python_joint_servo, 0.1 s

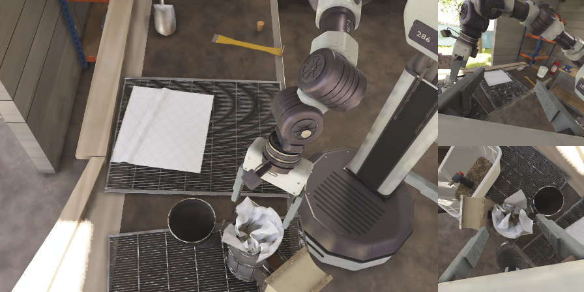R joints 111 -3 -121 43 -65 27 -52, 718 -33 294, 31 8 -95, 26 -97 0, 98. L joints 48 50 -15 106 -65 39 -116, 488 137 418, 5 -99 -11, -100 -5 -4, 104. Torso joints 808. Camera 1034 143 1056, -39 -37 -84, -71 70 3
right.servo_j([1.933, -0.059, -2.106, 0.756, -1.137, 0.465, -0.910])
right.gripper.move(0.098)
left.servo_j([0.846, 0.879, -0.269, 1.853, -1.130, 0.676, -2.027])
left.gripper.move(0.104)
torso.move(0.808)

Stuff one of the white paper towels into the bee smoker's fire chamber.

right.servo_j([1.933, -0.058, -2.106, 0.758, -1.137, 0.465, -0.910])
right.gripper.move(0.104)
left.servo_j([0.846, 0.879, -0.268, 1.855, -1.129, 0.675, -2.026])
